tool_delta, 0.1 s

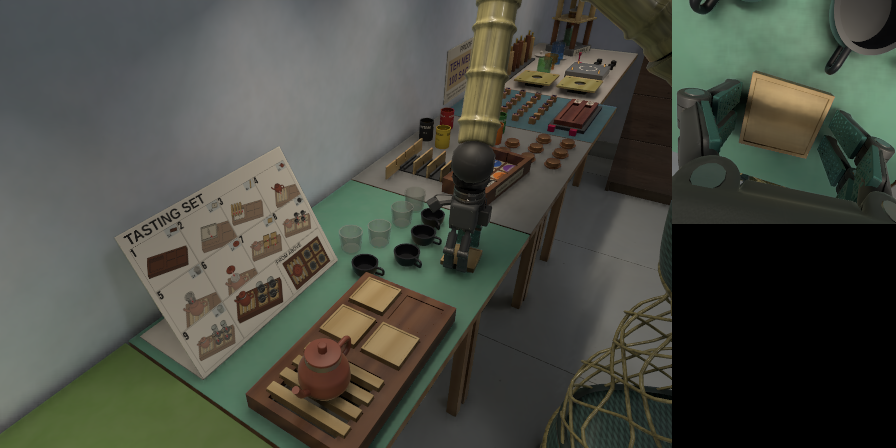R 256 692 899, 0 100 0, 47 0 88, 90. Camera 1460, -2 56 83, 100 4 0

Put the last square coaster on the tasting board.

R499500500500500500481
